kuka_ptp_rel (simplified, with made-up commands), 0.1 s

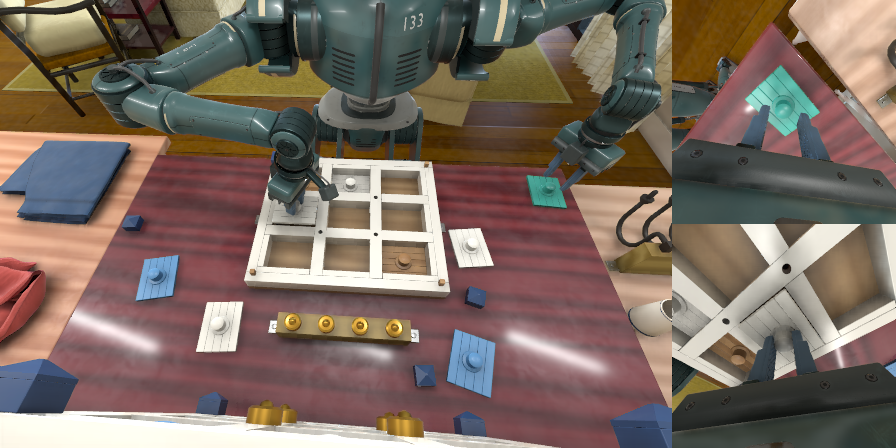R joints 91 42 -92 122 -88 97 14, 351 -158 74, -6 -14 -99, 91 -41 0, 23. L joints 69 115 -81 133 90 -77 -40, 230 444 52, 0 0 -100, 86 52 0, 38. Torso joints 330. Base. Camera 732 -32 599, -54 -5 -84, -7 100 -2

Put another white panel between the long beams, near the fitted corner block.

R: PTP_REL {A1 -0.19, A2 0.12, A3 -0.14, A4 0.10, A5 -0.28, A6 -0.15, A7 -0.03}
R: GRIP(0.5)
L: PTP_REL {A1 -0.22, A2 -0.30, A3 -0.32, A4 -0.05, A5 -0.39, A6 0.41, A7 0.27}
